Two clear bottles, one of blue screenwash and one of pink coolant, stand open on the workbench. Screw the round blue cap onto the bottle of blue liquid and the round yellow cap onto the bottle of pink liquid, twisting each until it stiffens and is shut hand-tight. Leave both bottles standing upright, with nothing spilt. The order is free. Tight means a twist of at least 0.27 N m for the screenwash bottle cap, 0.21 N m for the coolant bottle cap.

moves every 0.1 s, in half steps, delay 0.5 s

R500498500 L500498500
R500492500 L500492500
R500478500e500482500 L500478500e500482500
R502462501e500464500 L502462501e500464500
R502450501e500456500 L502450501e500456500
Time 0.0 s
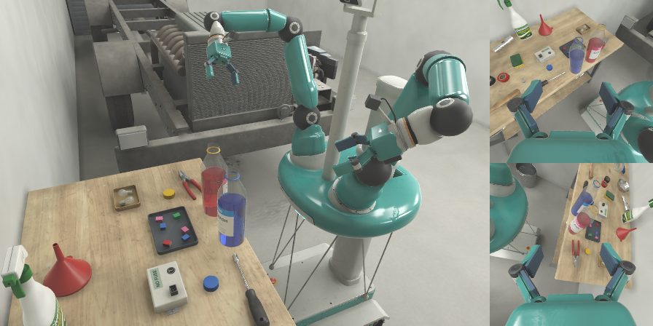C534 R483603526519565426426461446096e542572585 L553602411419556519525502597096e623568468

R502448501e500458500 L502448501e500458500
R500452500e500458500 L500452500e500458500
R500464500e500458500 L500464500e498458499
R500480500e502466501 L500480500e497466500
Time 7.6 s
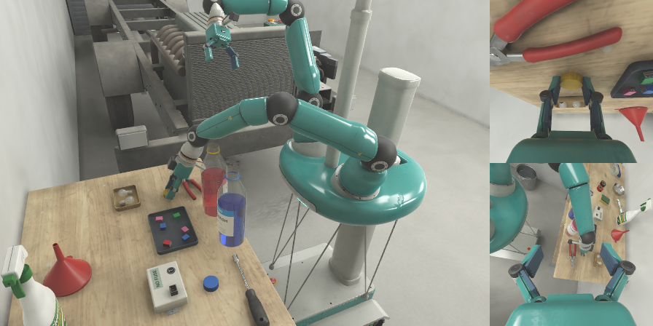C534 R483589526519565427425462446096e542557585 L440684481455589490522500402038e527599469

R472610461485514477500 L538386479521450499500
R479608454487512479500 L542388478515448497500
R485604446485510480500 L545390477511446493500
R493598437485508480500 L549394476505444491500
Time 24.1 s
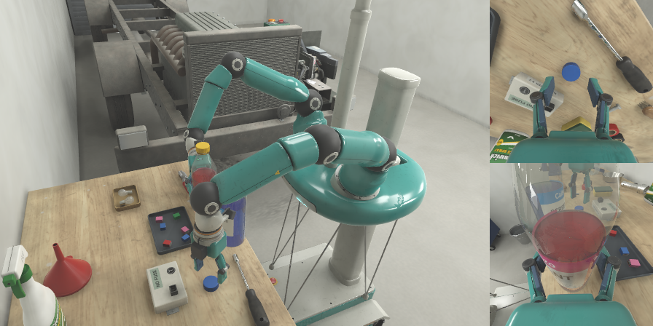C534 R473668460526531409404500473075e491595548 L483675390500600500585499448059e546599421

hold
hold
R503498500500500500521 L502502501
L502512501
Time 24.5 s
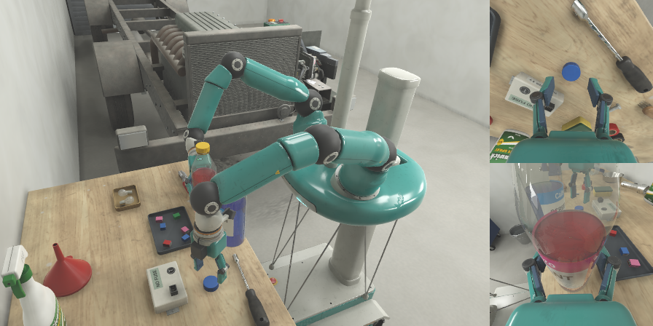C534 R473668460526531409404500473075e491595548 L483675390500600500585500448059e546599421

L502526501
R502498501 L500536500
L500536500
L502530501
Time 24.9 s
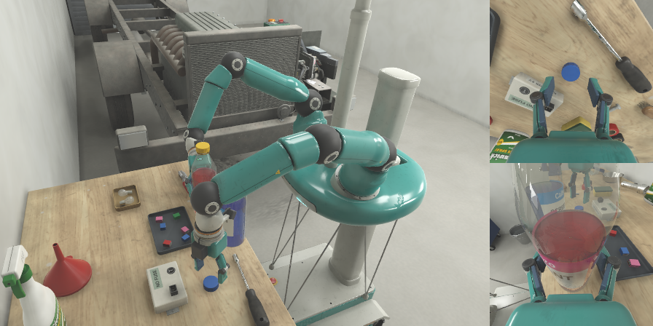C534 R473668460526531409404500473075e491595548 L483675390500600500585500448059e546599421

L502520501
L503510500
L503502500
hold
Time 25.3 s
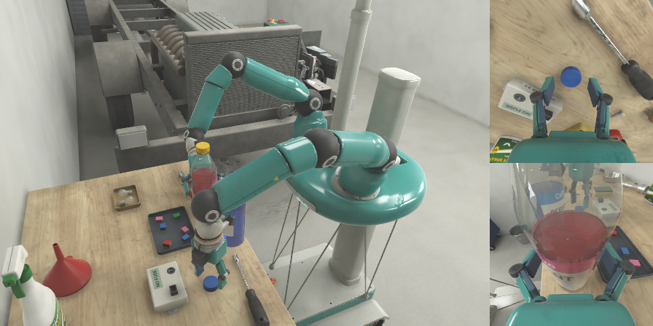C534 R473668460526531409404500473096e491595548 L483682390500600500585500448059e545601421

hold
hold
L500496500502500501471
hold
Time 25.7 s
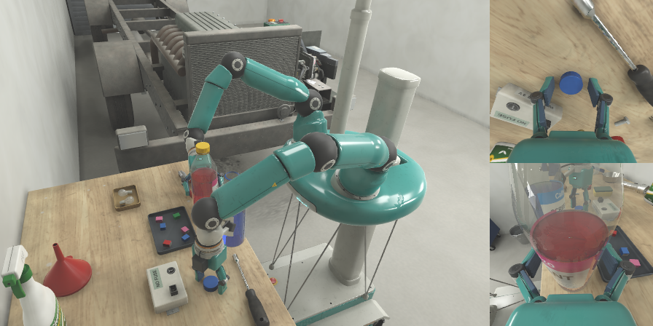C534 R473668460526531409404500473096e491595548 L483686390500600500585499448059e544603420

L502496501500500500500
hold
hold
hold
L501494498
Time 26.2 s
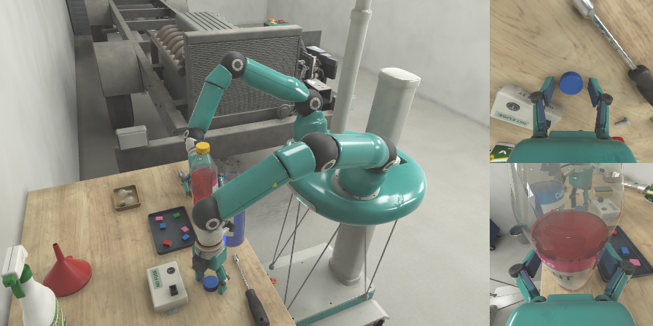C534 R473668460526531409404500473096e491595548 L483686390500600500585500448058e545603420

L501480498500498500500
R502496504 L502460501500492500500
R499492517 L503428503500476500500
R493486536499500502500 L502404504500460500500
